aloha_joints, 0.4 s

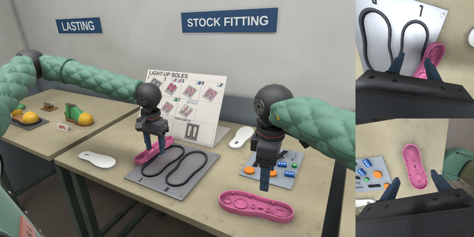R joints 91 41 -90 114 -89 90 -43, 690 -98 128, 0 0 -100, -90 -44 0, 81. L joints 109 65 -116 129 90 -78 81, 591 309 76, 0 0 -100, -32 95 0, 53. Torso joints 596. Base. Camera 191 -419 574, 52 74 -42, 79 -60 -8
[1.896, 1.139, -2.026, 2.249, 1.571, -1.364, 1.406, 0.48, 1.596, 0.715, -1.570, 1.997, -1.552, 1.571, -0.743, 0.74, 0.596, 0.000, 0.000, 0.000]

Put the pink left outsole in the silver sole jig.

[1.894, 1.245, -2.018, 2.212, 1.566, -1.398, 1.241, 0.88, 1.596, 0.714, -1.570, 1.997, -1.552, 1.571, -0.743, 0.74, 0.596, 0.000, 0.000, 0.000]
